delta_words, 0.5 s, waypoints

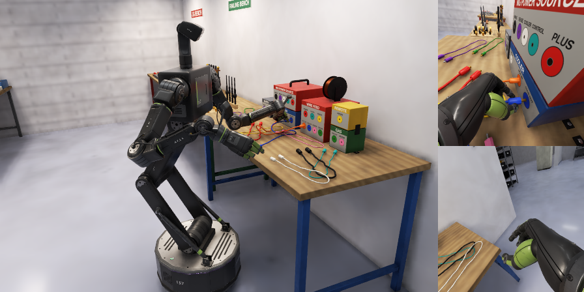R 124 438 1138, 62 61 48, 60 1 -80, 19, tips 15 23 124, 15 71 125, 6 43 74, -10 40 66, -22 39 59. L 426 597 2077, 60 74 30, 44 1 -90, 4, tips 15 -33 124, 17 -59 126, 6 -45 63, -11 -44 55, -23 -42 51. Base. Camera 1457, -2 34 94, 100 5 0

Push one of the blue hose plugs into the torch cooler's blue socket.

R right 0 tipaway 0 close 1t500500500i500500500m500500499r500500499l500500500 L right 4 away 1 tipaway 0 close 4t502482494i503519492m500500500r500500500l501500500 B500500500
